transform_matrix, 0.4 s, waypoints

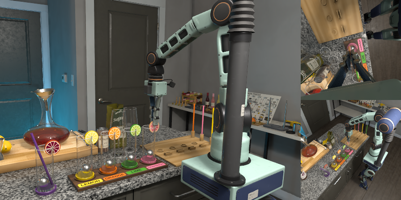R 390 75 1120, 0 0 -100, -100 1 0, 4. Base. Camera -521 728 1397, 81 -56 -16, -57 -82 2
matrix: -0.005 -1.000 0.004 0.390 -1.000 0.005 0.004 0.075 -0.004 -0.004 -1.000 1.120; gripper: 0.004
base: 0.000 0.000 0.000

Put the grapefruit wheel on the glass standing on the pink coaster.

matrix: -0.006 -1.000 0.006 0.390 -1.000 0.006 0.004 0.075 -0.004 -0.006 -1.000 1.117; gripper: 0.003
